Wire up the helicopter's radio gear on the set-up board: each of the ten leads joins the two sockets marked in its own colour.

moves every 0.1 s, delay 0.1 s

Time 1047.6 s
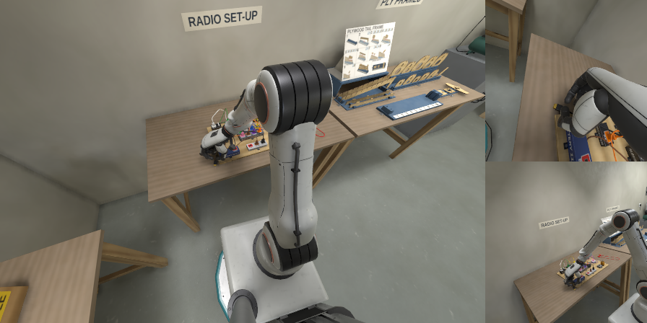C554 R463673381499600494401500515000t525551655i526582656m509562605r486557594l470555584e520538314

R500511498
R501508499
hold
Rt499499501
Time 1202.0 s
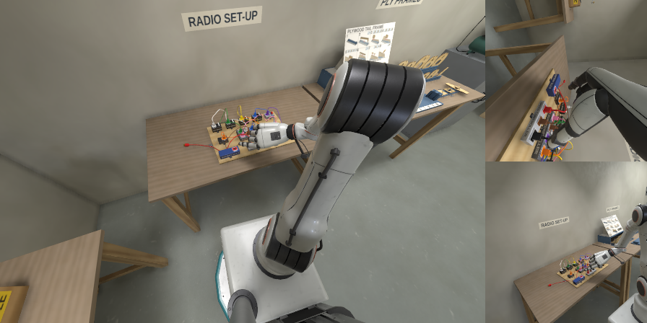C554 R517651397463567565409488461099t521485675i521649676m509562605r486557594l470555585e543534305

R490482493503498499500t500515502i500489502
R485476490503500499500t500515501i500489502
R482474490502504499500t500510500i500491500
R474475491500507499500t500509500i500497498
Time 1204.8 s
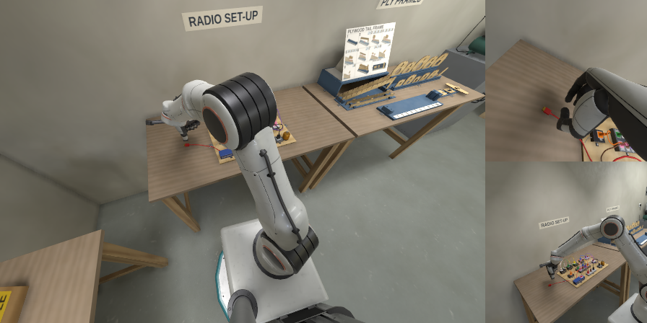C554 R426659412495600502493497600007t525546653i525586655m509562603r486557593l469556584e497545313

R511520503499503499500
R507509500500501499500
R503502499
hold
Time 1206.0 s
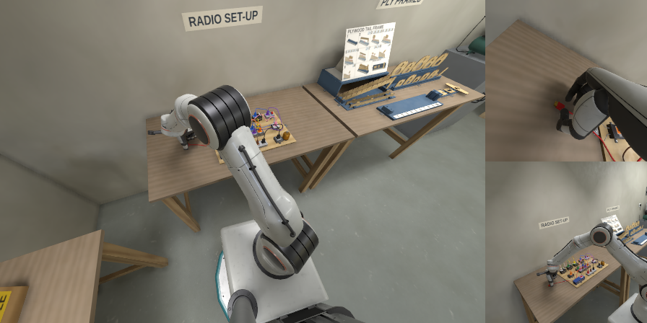C554 R421675412497600500496500600010t525544655i525589656m509562605r486557594l469555585e489552318

R500509499
R501504499
Ri499501501
hold
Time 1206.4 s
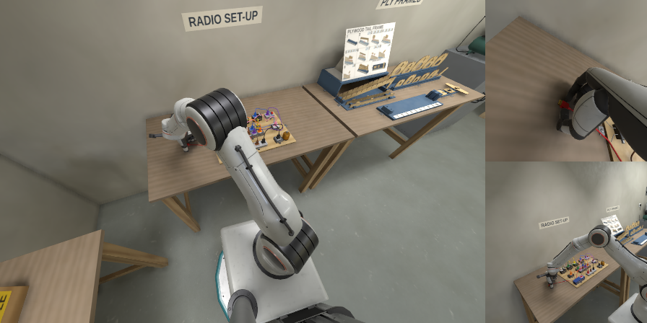C554 R420679412497600500496499600009t524544654i525588656m509562605r486557594l469555585e488554320

Rt500500501i499502502
Rt500503501i500499502
Rt500505500i500497501
Ri500496501
Rt500503500i500496501
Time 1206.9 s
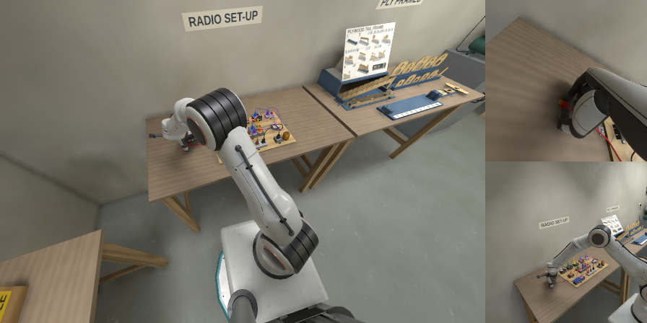C554 R420679412496600501496499600004t524548654i525586656m509562605r486557594l469555585e488554319

Rt500502500i500496501
Rt500499500i500500501
Rt501502499i501498499m500500497r500501497l501500497
Rt501505497i501495497m500499495r500500496l501501496
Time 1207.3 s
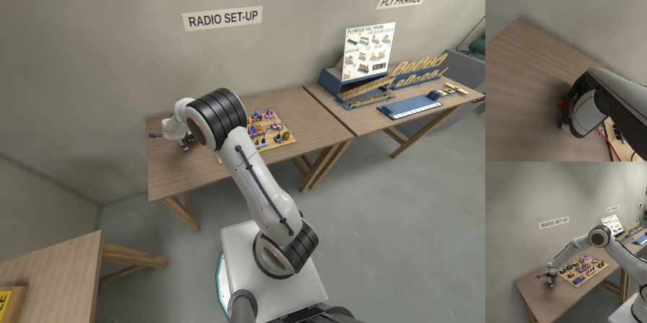C554 R420679412496600501496499600003t524549654i526584656m509562605r486557593l470555584e488554319

Rt501506497i501494497r500500496
R501499498t501506498i501494498m500500495r500500496l501501496
R501495499m500500495r500500496
R501490499m500500496r500501496l501501497
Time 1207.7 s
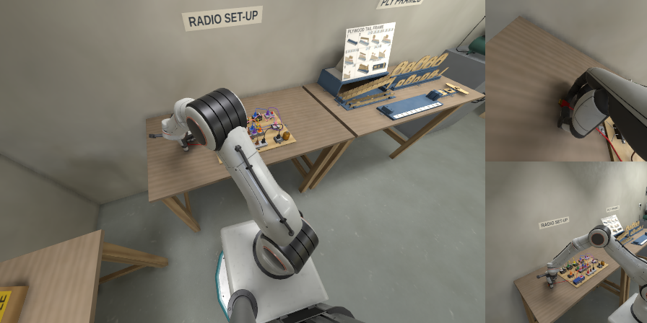C554 R420679412497600500496500600001t525550653i526583655m509561599r486557588l470557580e488554319

R502485499t501507498i501494498m500500496r500501496l500501497
R502480499m500500496r500501496l500501497
R501478500i501493498m500500496r500501496l500501497
R501479500m500501497r500501496l500501497
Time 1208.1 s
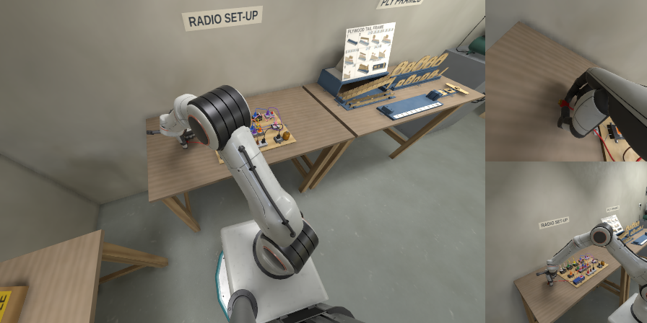C554 R421672411497600500496500600001t525550654i526583656m509561593r486558583l470558576e490551317

R501481499
R501488499m500502498r499502498l500501498
hold
hold
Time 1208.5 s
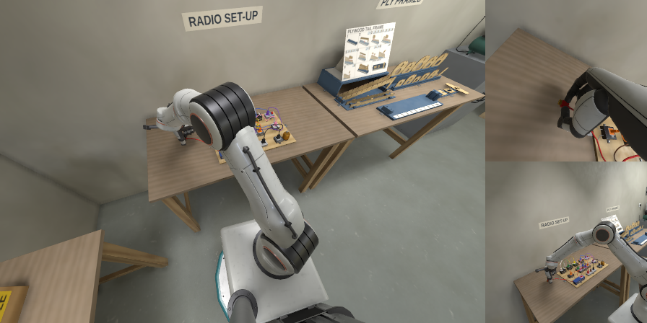C554 R420666412497600500496500600002t525550654i526583656m509563590r486560580l469559573e492549315

hold
hold
R506493492500499500500
R510486484500497500500
R513480479503492500500
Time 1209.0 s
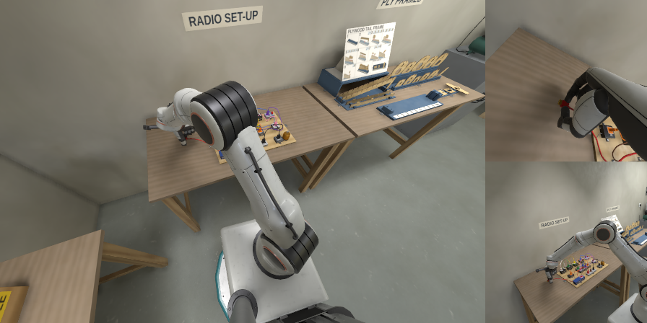C554 R422664409497600500495500600002t525550654i526583656m509563590r486560580l469560572e493548314

R514479476505486500500
R516480475506482501500
R518482476506480501500
R520485476506478501500
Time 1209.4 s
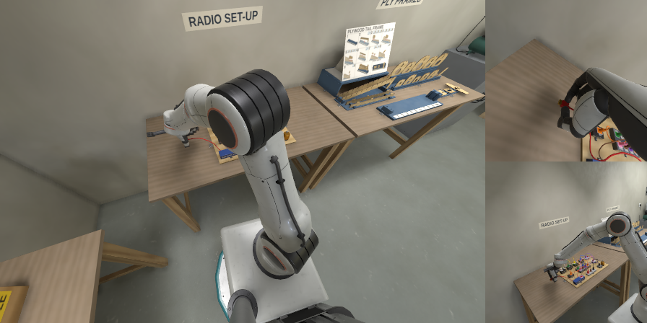C554 R429655399495599509469490594002t525550654i526583656m509563590r486560580l469560572e506536301

R522487477505477502500
R523490479505477502500
R524492481504478502500
R524496482502478502500
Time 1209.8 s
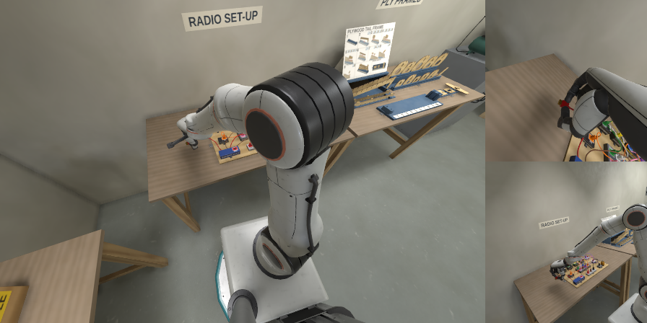C554 R436649391490598515442482579002t525550654i526583656m509563590r486560580l469560572e516531294

R524499483501479501500
R525501485500480500500
R525499487499479500500
R526498489498479499500
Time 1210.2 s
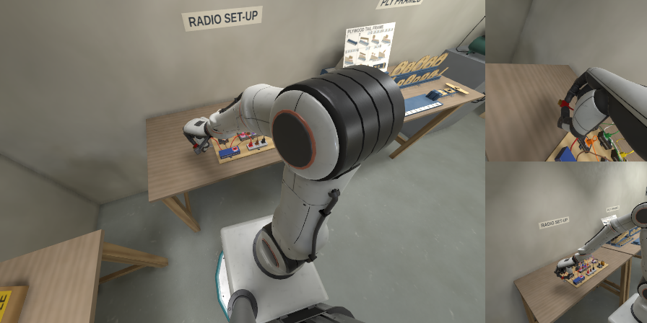C554 R446648384484598514420478556002t525550654i526583656m509563590r486560580l469560572e524529288

R526499491498479499500
R527499494497479498500
R529500497497478496500
R531501500496477494500
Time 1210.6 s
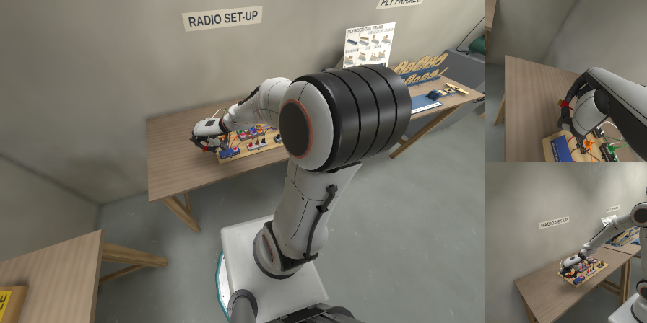C554 R459647380483598506404482524002t525550654i526583656m509563590r486560580l469560572e526530292

R532502504495476494500
R532505509495476493500
R531508512495476491500
R528513513494478491500
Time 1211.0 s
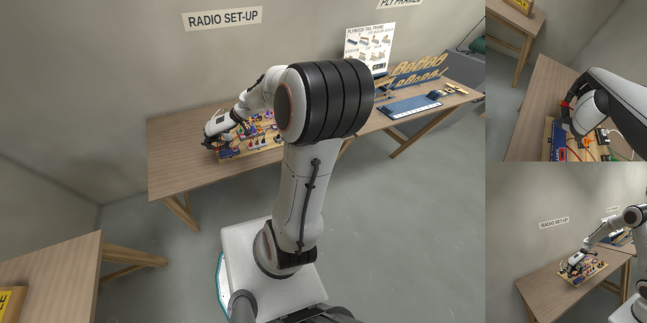C554 R471649381491600498401491493002t525550654i526583656m509563590r486560580l469560572e526533302

R524519513494480492500
R516524511494486493500
R509527508494491495500
R504524505495496497500
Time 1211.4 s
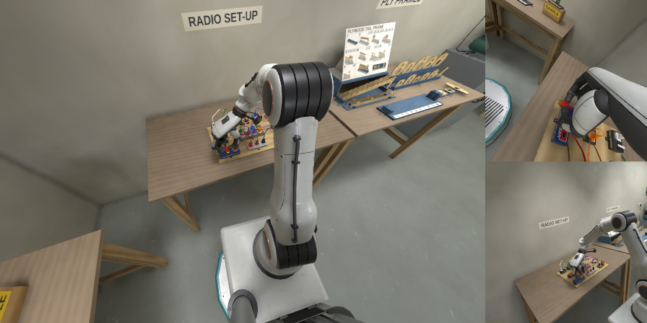C554 R480658385504599488405499468002t525550654i526583656m509563590r486560580l469560572e524541319

R503519504497499498500i501492496m500501499r500501499
R502509502
hold
R500499499
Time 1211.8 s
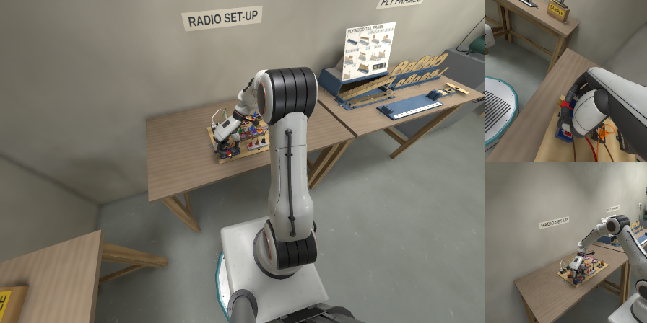C554 R482665386506598484406500465002t525550654i526583656m509564589r486561579l469560572e522546328

hold
hold
hold
R501505498
R501511497
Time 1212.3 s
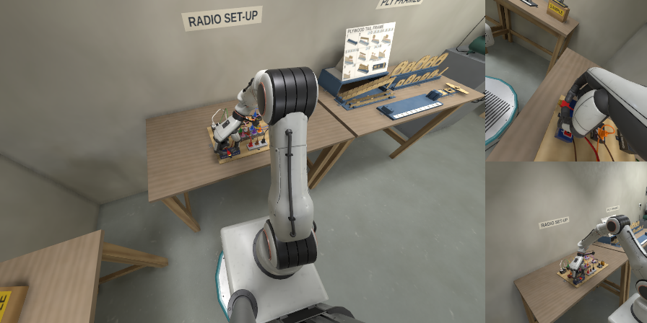C554 R481665386506599484406500465002t525550654i526583656m509564589r486561579l469560572e522546328

R500512497t501506498i501494497
R500509499t501505498
R501505499
R501504499
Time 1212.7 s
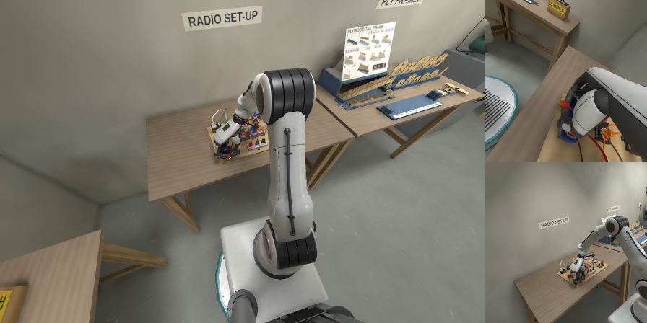C554 R481670386506599484406500465003t525550654i526583656m509564589r486561579l469560572e522548329

R501504500t501505499
R501504500
R501503500
R500502499
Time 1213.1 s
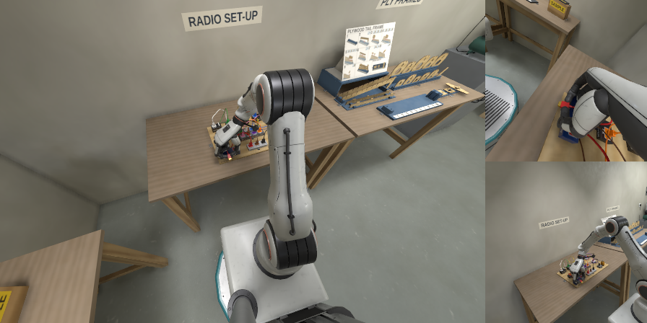C554 R481671386506599484406500465003t526549654i526583655m509564589r486561579l469560572e522548330

R500502499
Rt499506498i500495499
hold
hold
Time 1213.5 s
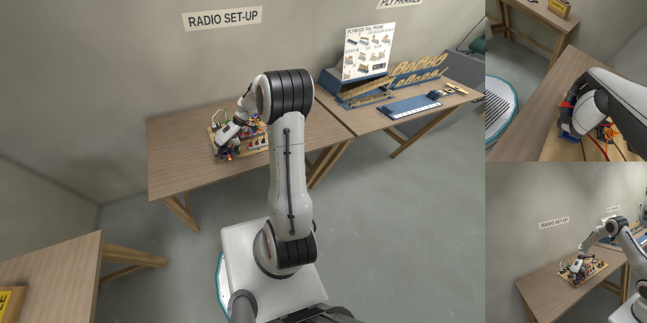C554 R481671386506599485406501466003t525549654i526583656m509564589r486561579l469560572e522548330

R501501500t500512495i502490495m500499502r500500502l501499502
Rt502520491i504482491m500499503
R501499500t502523488i504479488m500499501r500500501l501499501
R501495499t502523488i503479488m500500499r500500499l500500499
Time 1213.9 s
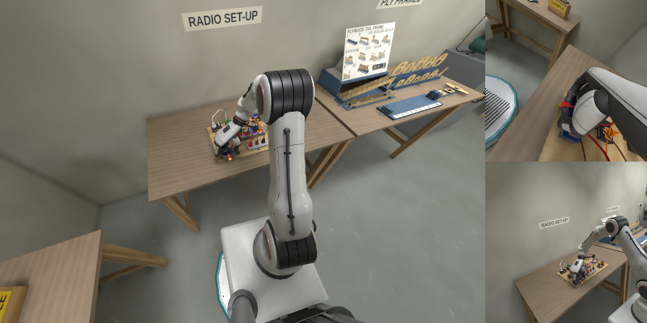C554 R481671386506599485406501466001t525550654i529582656m509563591r486561581l469559574e522548330

R502488497
R502482495m500501499r499501498
R502476496501500501500
R502473499503500502500
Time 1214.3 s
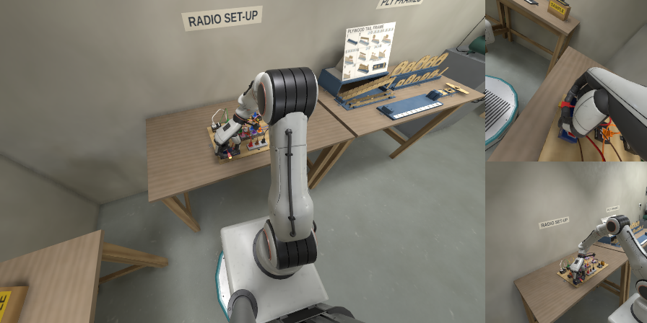C554 R482666384506599485406500466001t524551654i526582656m509564589r486561580l469559573e523545325

R504472502509500503500
R505474504515500505500
R506481505519500507500
R507488507520501508500
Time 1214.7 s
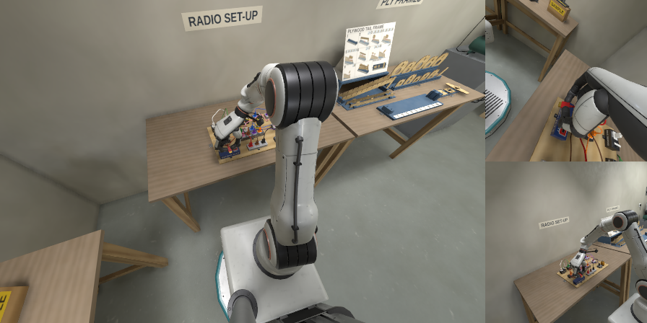C554 R483654387500600502406500466001t524551654i526582656m509564589r485561579l468559572e526537312

R508494508520501508500
R507497507520500507500
R506501506519500506500
R506502506517500506500
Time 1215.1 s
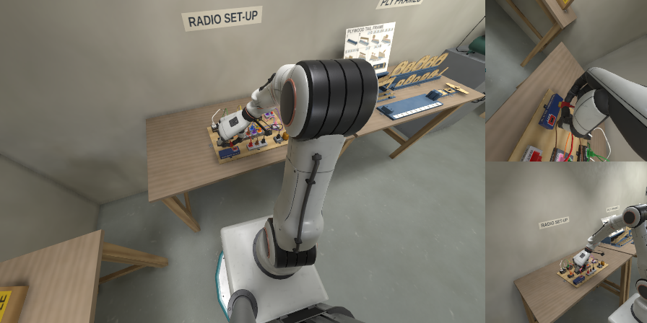C554 R485652392488594532406500467001t524551654i526582656m509564589r485561579l468559572e529532301

R506503506516500506500
R505504505516500506500
R505507505515500505500
R505508505514500505500
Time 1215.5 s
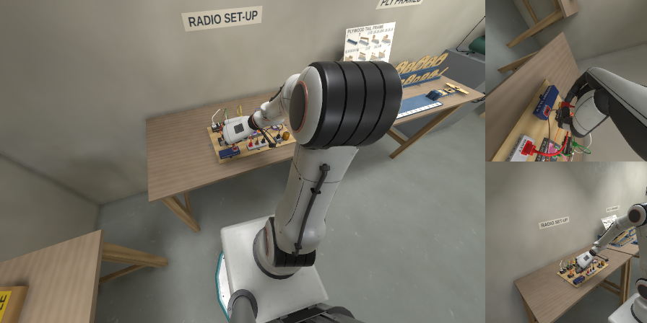C554 R487653396480582554406499467001t524551654i526582656m509564589r485561579l468559572e531531299

R504510504513500504500
R503512503511500503500
R502514502507500502500
R501513501503500501500
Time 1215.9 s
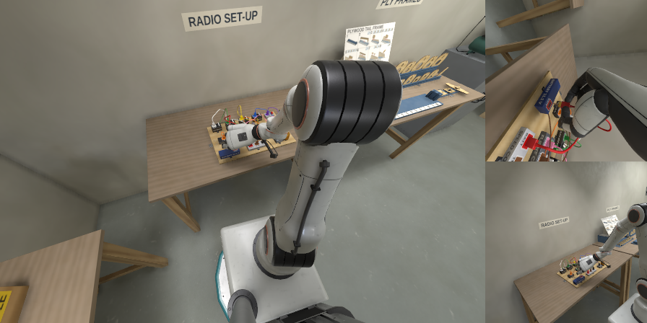C554 R488658399476570567405499468001t524551654i526582656m509564589r485561579l468559572e532533303

R501508500
R501502500
hold
hold
